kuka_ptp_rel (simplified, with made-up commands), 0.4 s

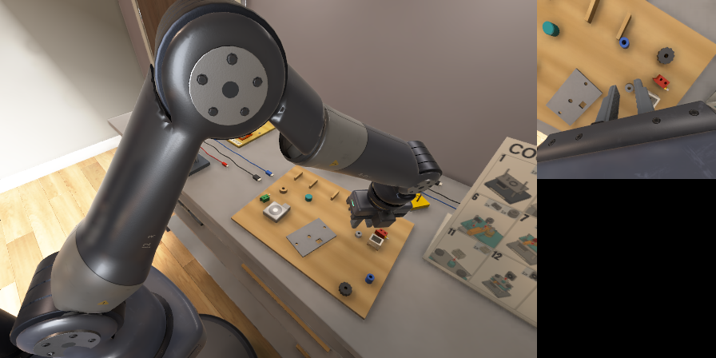R joints 36 44 73 17 60 -84, 524 -264 56, 20 17 -96, 64 -76 -1, 26. Torso joints 438. Base. Camera 99 -297 522, 60 44 -67, 59 -81 0

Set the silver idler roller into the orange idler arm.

PTP_REL {A1 -0.03, A2 1.67, A3 0.69, A4 0.43, A5 -2.26, A6 -0.80}
